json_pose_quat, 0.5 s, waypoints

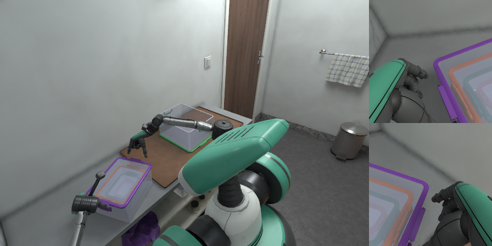R 668 -38 163, -18 39 -90, 91 41 0, 66, tips 16 -10 124, 15 99 126, 7 44 74, -10 41 66, -22 39 60. L 534 257 160, 17 -39 -91, -91 -41 0, 67, tips 15 9 124, 15 -101 125, 6 -43 74, -10 -40 66, -22 -39 59. Base. Camera -121 344 866, 61 -58 -54, -71 -70 -6
{"right": {"position": [0.668, -0.038, 0.163], "rotation": [0.184, -0.529, -0.820, -0.118], "gripper": 0.066, "thumb": [0.016, -0.010, 0.124], "index": [0.015, 0.099, 0.126], "middle": [0.007, 0.044, 0.074], "ring": [-0.010, 0.041, 0.066], "little": [-0.022, 0.039, 0.060]}, "left": {"position": [0.534, 0.257, 0.160], "rotation": [0.119, 0.821, -0.528, 0.181], "gripper": 0.067, "thumb": [0.015, 0.009, 0.124], "index": [0.015, -0.101, 0.125], "middle": [0.006, -0.043, 0.074], "ring": [-0.010, -0.040, 0.066], "little": [-0.022, -0.039, 0.059]}, "base": [0.000, 0.000, 0.000]}

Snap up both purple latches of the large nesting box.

{"right": {"position": [0.669, -0.034, 0.118], "rotation": [0.183, -0.526, -0.823, -0.114], "thumb": [0.015, -0.009, 0.124], "index": [0.015, 0.102, 0.125]}, "left": {"position": [0.535, 0.248, 0.119], "rotation": [0.121, 0.824, -0.522, 0.183], "gripper": 0.066, "index": [0.015, -0.103, 0.125], "little": [-0.021, -0.039, 0.059]}}
